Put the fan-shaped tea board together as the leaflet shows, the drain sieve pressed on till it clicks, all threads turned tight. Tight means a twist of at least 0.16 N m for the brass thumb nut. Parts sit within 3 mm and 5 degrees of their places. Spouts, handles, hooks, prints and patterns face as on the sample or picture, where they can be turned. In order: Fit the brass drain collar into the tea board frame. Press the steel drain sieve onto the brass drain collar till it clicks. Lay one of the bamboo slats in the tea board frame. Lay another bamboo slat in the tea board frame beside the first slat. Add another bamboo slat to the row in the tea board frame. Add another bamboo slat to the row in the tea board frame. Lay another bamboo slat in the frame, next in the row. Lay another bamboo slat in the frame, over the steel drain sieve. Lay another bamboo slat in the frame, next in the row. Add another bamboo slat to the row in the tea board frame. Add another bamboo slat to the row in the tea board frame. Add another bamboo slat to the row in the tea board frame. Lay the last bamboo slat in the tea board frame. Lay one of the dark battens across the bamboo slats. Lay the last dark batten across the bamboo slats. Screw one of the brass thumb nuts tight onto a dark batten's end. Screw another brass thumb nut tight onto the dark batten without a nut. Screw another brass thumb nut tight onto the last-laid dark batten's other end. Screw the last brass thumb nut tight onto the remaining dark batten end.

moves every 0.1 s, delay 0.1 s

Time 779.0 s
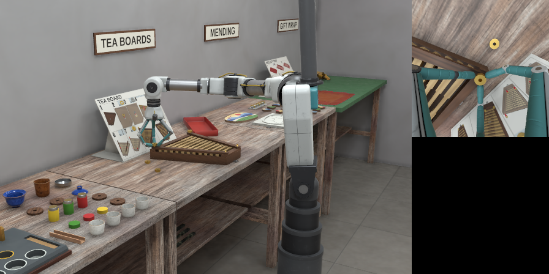C515 R443657792500600500407500537024t500481667i516509668m484510667e533584795

R501498499501562500500t500503499i497498498m503498499
R501498499501568500500t500506496i493496495m506496496
R500499499500569500500t500509494i488493493m510494494
R500498499500570500500t500509494
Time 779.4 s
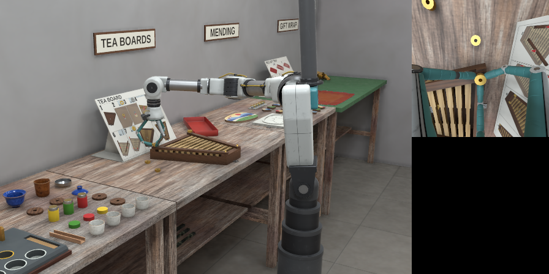C515 R443657792500600500452500588019t500484666i514508667m486508666e533585795

R500497499500570500500
R500497499500570500500
R501497499500570500500t500508496m510496495
R501497499500570500500
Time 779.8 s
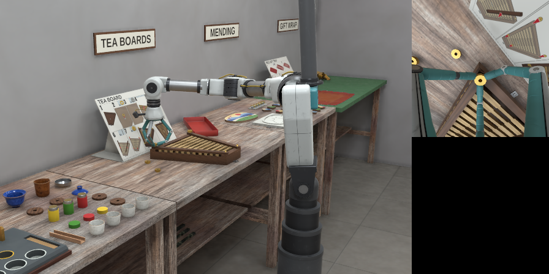C515 R443657791500600500530500595018t500484666i513508666m486507666e533586795

R501497499501571500500
R501497499501571500500
R501497499500570500500
R501497499500570500500
